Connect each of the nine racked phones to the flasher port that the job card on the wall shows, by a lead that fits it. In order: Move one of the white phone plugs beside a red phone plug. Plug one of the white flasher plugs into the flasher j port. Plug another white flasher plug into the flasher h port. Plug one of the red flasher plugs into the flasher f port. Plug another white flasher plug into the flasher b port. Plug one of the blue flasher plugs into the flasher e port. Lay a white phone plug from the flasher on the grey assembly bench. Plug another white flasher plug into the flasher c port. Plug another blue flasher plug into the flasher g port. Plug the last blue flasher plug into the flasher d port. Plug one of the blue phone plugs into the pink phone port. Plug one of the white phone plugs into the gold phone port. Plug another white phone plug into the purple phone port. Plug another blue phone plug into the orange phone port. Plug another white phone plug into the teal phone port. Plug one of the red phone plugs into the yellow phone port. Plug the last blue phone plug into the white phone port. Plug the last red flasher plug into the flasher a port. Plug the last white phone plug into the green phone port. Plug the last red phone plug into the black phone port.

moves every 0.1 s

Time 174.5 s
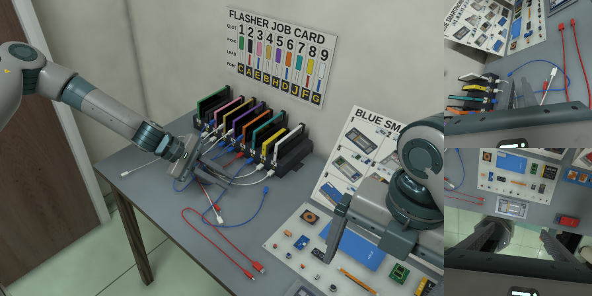C540 R555619315500600500577500436128e579590243 L503671420579561495456550425021e379582431

L494500484488516505500e545454489
L494501484488516506500e537473491
L492505481488518508500e532491494
L491508479488519510500e530502496
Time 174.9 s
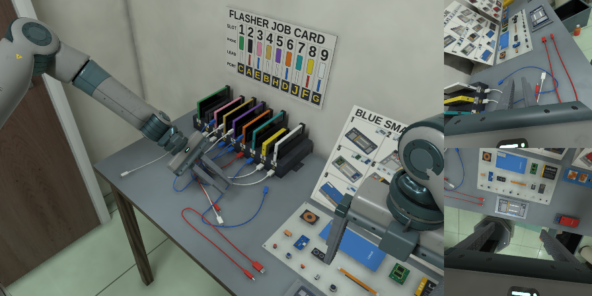C540 R555619315500600500577500436128e579590243 L501672413571563468438535430021e392570428

L490510478489519511500e530508497
L491511477490519511500e530515498
L491511476490519511500e531520498
L491513476491518512500e530525498
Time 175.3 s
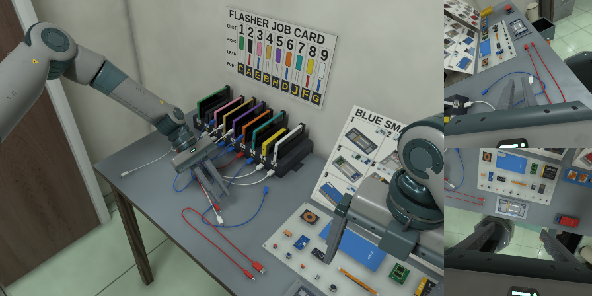C540 R555619315500600500577500436128e579590243 L499675406553565446420518443021e401574427

L492512477491518512500e533527496
L493510481493516510500e529526496
L494507486494512508500e522521496
L496504491496507505500e513517498
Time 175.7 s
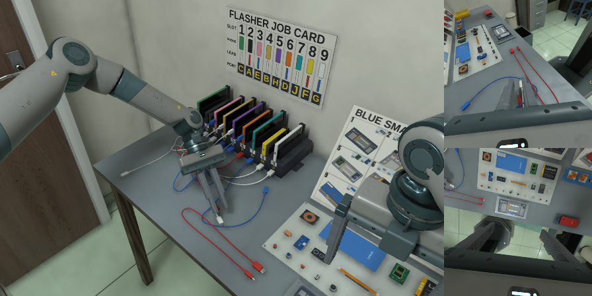C540 R555620315500600500577500436128e579590243 L497679399533565432409502458021e410581426

Le504513500
L498501497
Le497510502
hold
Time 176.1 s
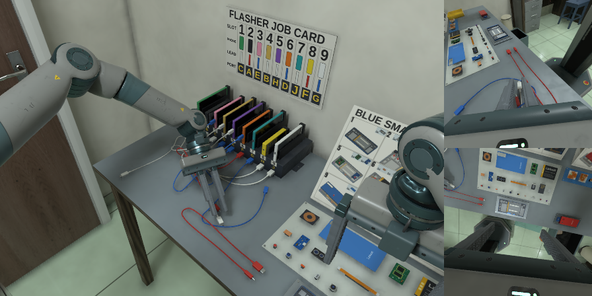C540 R555619315500600500577500436128e579590243 L496680398530565430408499460021e410584426

hold
hold
hold
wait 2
L499503498
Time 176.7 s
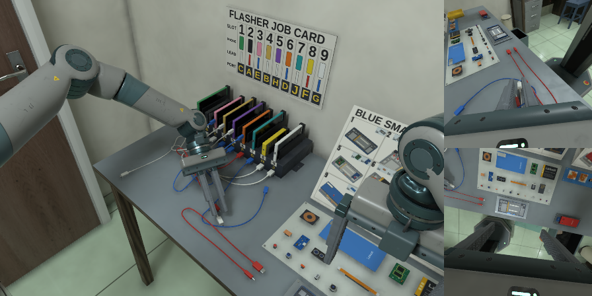C540 R555619315500600500577500436128e579590243 L496680398530564430408500460021e410585427

L498508497500499499500e496512502
L498512497e495519503
L498513498e494521503
L499511499e499517501
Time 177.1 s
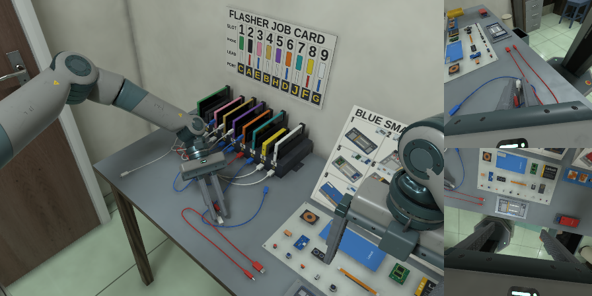C540 R555619315500600500577500436128e579590243 L496684397531564430408500460021e408589427

L499508499e498515501
hold
hold
hold
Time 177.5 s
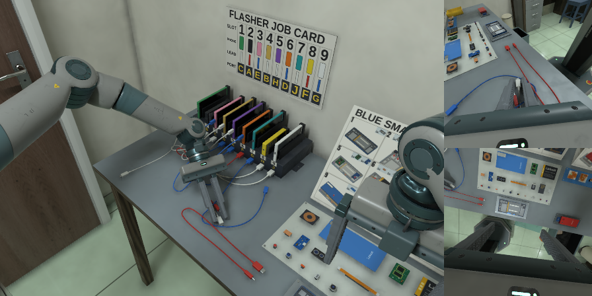C540 R555619315500600500577500436128e579590242 L496686397531564430409500460021e407593428

L499499500500500500479
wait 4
L499499499
hold
hold
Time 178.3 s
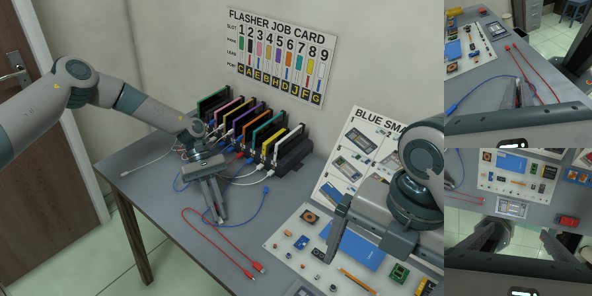C540 R555619315500600500577500436128e579590242 L496686397531564430409500460012e407593428

L499492499502496497500e488497503
L499485499504492495500e471496507
L499481500507487491500e459489508
L499479500508484489500
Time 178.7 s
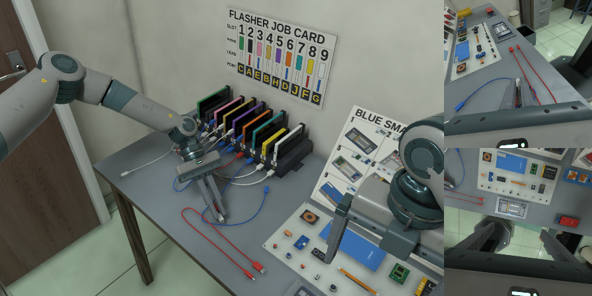C540 R555619315500600500577500436128e579589242 L496682397542566437413508451012e399590429

L498482500509482488500
L499481500510481488500
L499482500510481488500
L499482499510481488500
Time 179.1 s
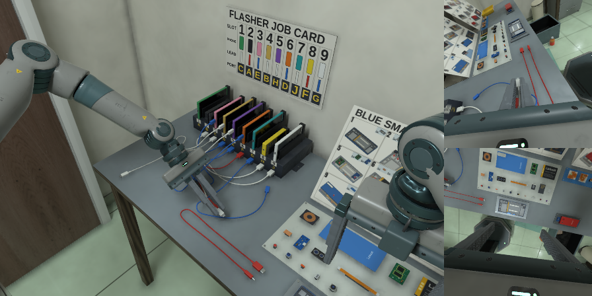C540 R555619315500600500577500436128e579590243 L496677397560565454426524437012e385584431

L499483501510481488500
L500484503511481489500
L502485507512481490500
L504487510513481491500
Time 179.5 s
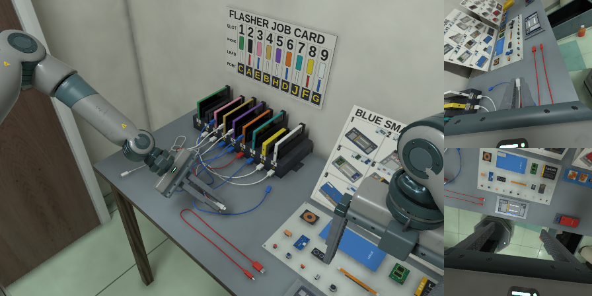C540 R555619315500600500577500436128e579590243 L496671399578560480448543426012e380578430

L506489515513481492500e512492499
L507491519514481493500e512503501
L508494524515481495500e511514503
L508496527516481496500e513522503
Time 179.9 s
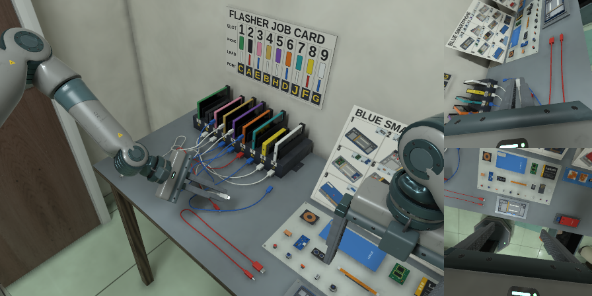C540 R555619315500600500577500436128e579590243 L499668405583555507468558425012e384577430

L509496528516481496500e514531503
L509496528516481496500e514538503
L509496528515481496500e515543502
L509496529515480496500e522541500
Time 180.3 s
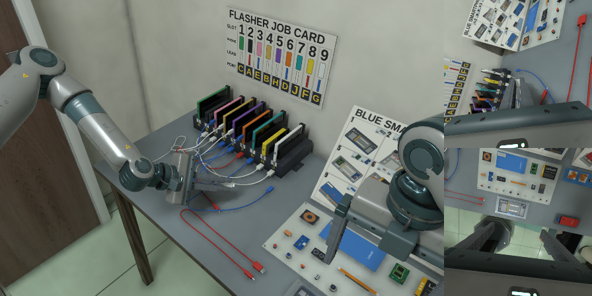C540 R555619315500600500577500436128e579590243 L503667415581548535486572432012e388587431

L509496529516480497500
L510495528516481498500
L510494528516481499500
L510495528516481501500
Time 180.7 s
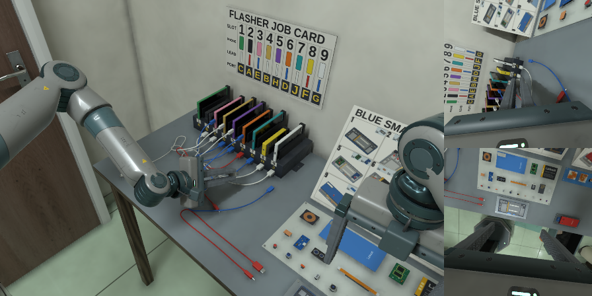C540 R555619315500600500577500436128e579590243 L506666425571538559502584445012e399596430

L510495528516480502500e551510487
L510495528515480504500
L510495528515481505500
L510495528515481505500
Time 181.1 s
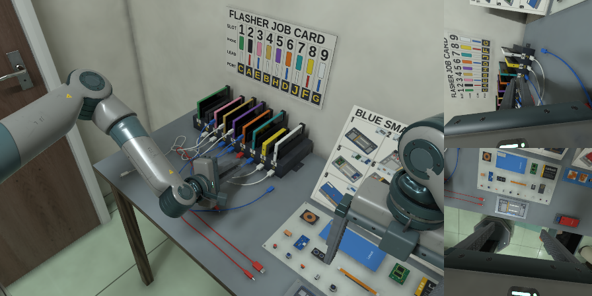C540 R555620315500600500577500436128e579590243 L510665435554528579508592462012e415599425

L509496528515481505500
L509495528515480506500
L509495528515480506500e544514476
L510495528515481506500
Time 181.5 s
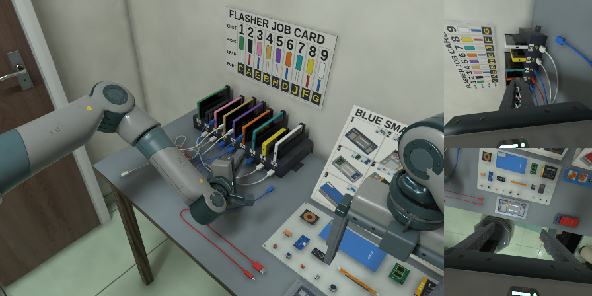C540 R555619315500600500577500436128e579590243 L513664444532516593507598481012e429604419

L511497528515481506500
L512500526514482507500
L511502521511484507500
L510503515508487506500
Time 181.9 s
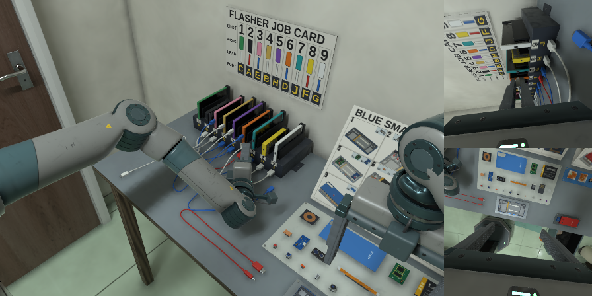C540 R555620315500600500577500436128e579590243 L517664452513504599503600496012e443611409

L506502509505492504500
L503501505
hold
hold
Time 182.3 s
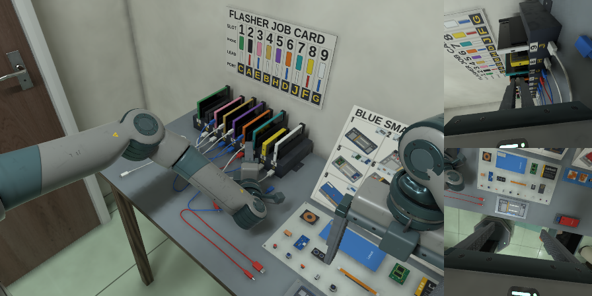C540 R555619315500600500577500436128e579590243 L519665454506500600499600500012e448615405

hold
hold
hold
L499499500
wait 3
L500499501
L501499502500500499500
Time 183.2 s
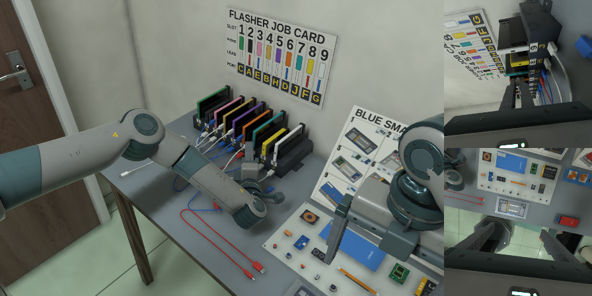C540 R555619315500600500577500436128e579590243 L519665455506500600499600500012e448615404

L503499504
L505499505
L506499506
L506499507
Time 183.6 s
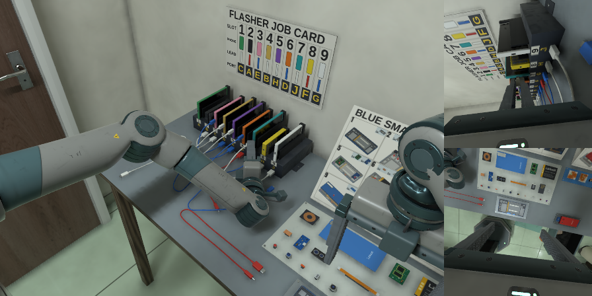C540 R555619315500600500577500436128e579590243 L521665456506500600500600500012e449616404

L506499507
L506499507
L506499507e505501495
L505499506e504500496
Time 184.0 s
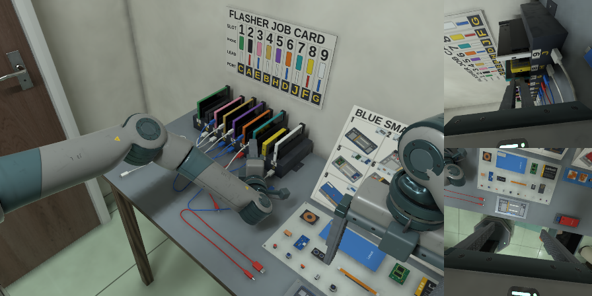C540 R555619314500600500577500436128e579590243 L523665458505500600500600500012e450617402

L504499505e504500497
hold
L502499504
L501499502
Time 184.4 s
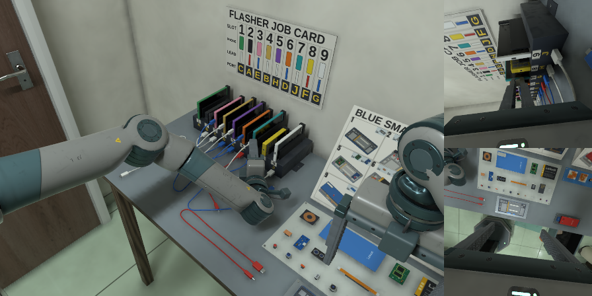C540 R555619314500600500577500436128e579590243 L523665458504500600500600500012e451617401

L499499500
L497499498
hold
hold
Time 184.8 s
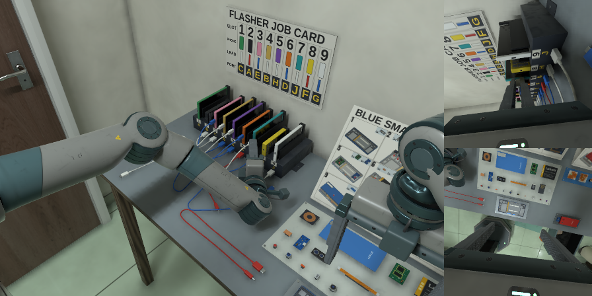C540 R555620315500600500577500436128e579590243 L523665458506500600500600500012e450616403

hold
L498499498500500499514
L498499498500500499509
hold
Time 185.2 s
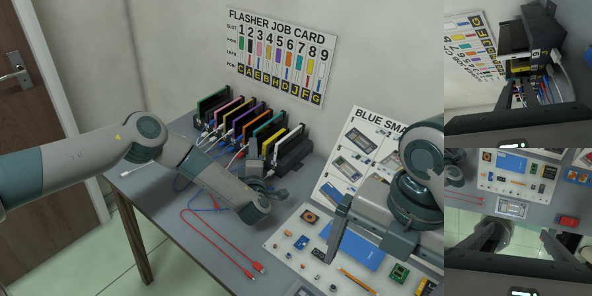C540 R555619315500600500577500436128e579590243 L523665457506500600500600500022e450616403

hold
hold
L498498494
L498497486498501499500
L496497477496504498500
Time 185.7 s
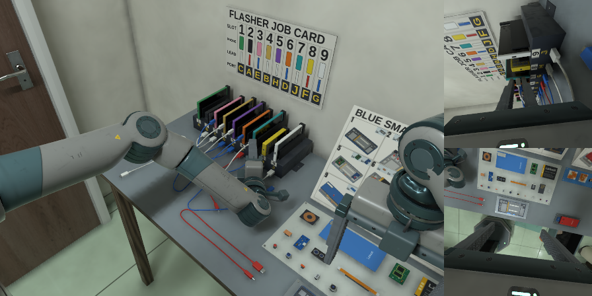C540 R555620315500600500577500436128e579590243 L522665456507500600501600500021e449615403

L494497472493506496500
L491499474490509495500
L490500478486512495500e476481523
L489502483483514494500
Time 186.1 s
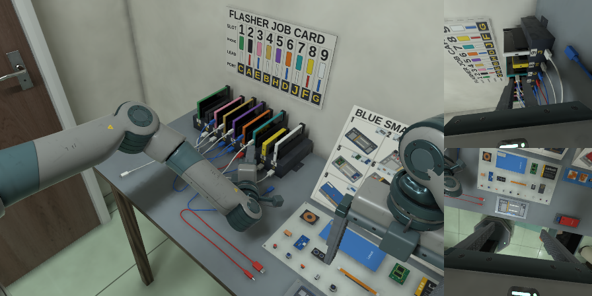C540 R555619314500600500577500436128e579590243 L521665448514508599504600491021e444611409

L488502485482515494500
L488503486481515494500
L488503486482515494500
L488503486481515494500
